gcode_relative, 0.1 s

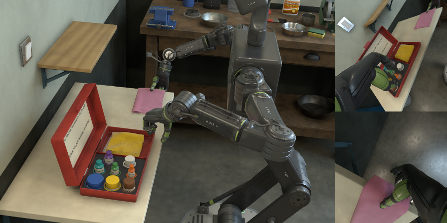R 442 -356 799, 25 86 -44, 5 -46 -89, 96, tips 15 -12 123, 24 102 125, 7 102 125, -10 40 66, -21 39 59. L 338 338 1055, 8 -5 -100, -78 62 -10, 40, tips 15 -19 124, 23 -74 125, 6 -75 125, -10 -40 66, -21 -39 60. Base. Camera 210 1626 1965, 6 -84 -53, -99 -10 5

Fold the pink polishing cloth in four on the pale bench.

T1 G91 G1 X0.2 Y-1.8 Z-0.3 A0.5 B0.2 C0.1 S82.8
T1 M100 (thumb) 0.7 1.0 -0.1
T2 G91 G1 X0.0 Y0.0 Z0.0 A0.0 B0.0 C0.0 S40.4
